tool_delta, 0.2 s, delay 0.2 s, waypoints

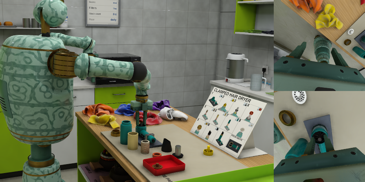R 36 549 1792, 0 100 -1, 92 0 40, 30. L -281 361 2024, 0 100 0, 74 0 -67, 86. Base. Camera 647, 1 21 98, 100 -3 0

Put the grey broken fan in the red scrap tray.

R500500489500500500477 L500500500499500501500 B500500500
